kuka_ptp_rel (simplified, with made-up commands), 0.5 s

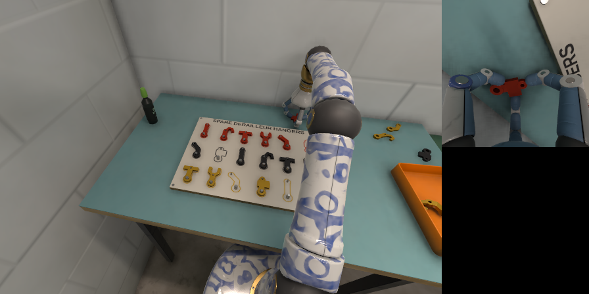R joints 17 48 4 50 -3 82 -118, 640 -156 980, 0 0 -100, -25 97 0, 38, tips 0 -28 132, 23 13 132, -24 14 132. Torso joints 486. Base. Camera 19 151 1509, 67 0 -74, -1 -100 0

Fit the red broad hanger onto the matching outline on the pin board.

PTP_REL {A1 0.00, A2 -0.11, A3 0.01, A4 -0.03, A5 0.00, A6 0.14, A7 0.00}
GRIP(20.4)
SET_thumb({thumb_x 0.0, thumb_y 5.1, thumb_z -3.6})
SET_index({index_x -7.6, index_y -4.5, index_z -5.4})
SET_middle({middle_x 7.4, middle_y -4.3, middle_z -5.4})
